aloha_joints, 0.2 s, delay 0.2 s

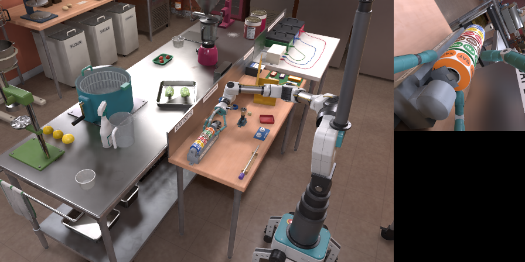R joints 71 42 -65 69 139 -69 -22, 680 -74 90, -2 95 -33, 87 18 47, 74, tips 0 -44 199, 36 21 199, -38 22 199. Torso joints 276. Base. Camera -4 1309 1318, 38 -68 -63, -87 -49 1
[1.232, 0.724, -1.143, 1.200, 2.434, -1.203, -0.392, 0.42, 0.000, -0.044, 0.199, 0.036, 0.021, 0.199, -0.038, 0.022, 0.199, 0.276, 0.000, 0.000, 0.000]

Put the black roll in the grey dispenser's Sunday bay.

[1.272, 0.759, -1.150, 1.272, 2.417, -1.182, -0.313, 0.42, 0.000, -0.043, 0.200, 0.036, 0.021, 0.200, -0.037, 0.022, 0.199, 0.276, 0.000, 0.000, 0.000]
